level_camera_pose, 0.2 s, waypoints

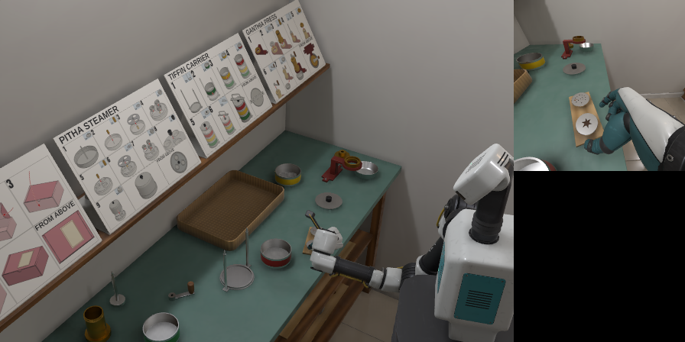R 223 1399 1578, -36 81 46, 79 0 61, 49, tips 15 3 124, 16 90 125, 6 44 74, -10 40 66, -21 39 60. Base. Camera 1457, 0 57 82, 100 0 0
R556850644464581546579500561049t500500500i500500500m500500500r500500500l500500500 B500500500

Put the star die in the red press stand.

R554853646464581546579500561032t500515500i500485500m500500498r500500498l500500498
